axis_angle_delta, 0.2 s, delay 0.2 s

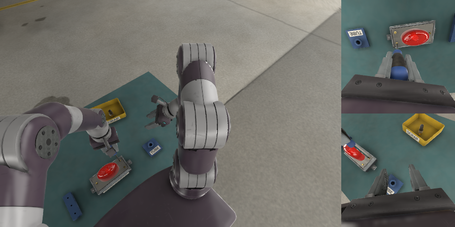R 384 -256 179, 51 52 -69, 72 -70 1, 50. L 373 -49 188, -2 4 -100, 31 95 3, 30. Base. Camera -6 -50 854, 43 -38 -82, -66 -75 0

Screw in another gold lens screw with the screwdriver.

right position: 0.1 0.0 0.0
left position: 0.0 0.3 -0.5; rotation: 0.01 0.00 -1.00 29.9; gripper: 2.1
base: 0.0 0.0 0.0
